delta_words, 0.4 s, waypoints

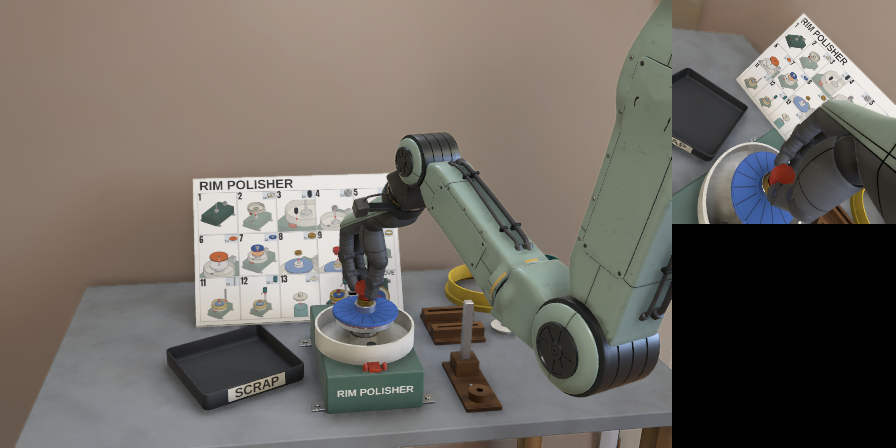R 47 478 1056, -1 100 0, -48 0 88, 21, tips 19 38 148, 26 78 150, 5 78 150, -16 73 146. Base. Camera 643, 0 34 94, 100 -1 0

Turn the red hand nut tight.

R left 1 up 1 away 2 cw 17 close 15t506537484i500476491m501487495r500500500 B500500500
